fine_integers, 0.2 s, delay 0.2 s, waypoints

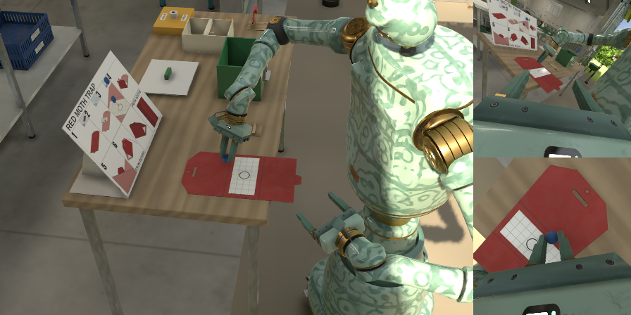R 467 -250 63, 27 20 -94, 60 -80 0, 23. L 324 148 199, 24 -97 -7, -94 -25 23, 86. Base. Camera 722 1005 1201, -17 -73 -67, -97 24 -2
46692,-24995,6252,-28388,-9466,-4959,2273,32364,14781,19917,15275,-9264,11790,8595,0,0,0

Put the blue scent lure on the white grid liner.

42356,-21225,5731,-26534,-12937,-4599,2011,26393,13504,12364,17860,-4978,10552,4790,-2,-20,4
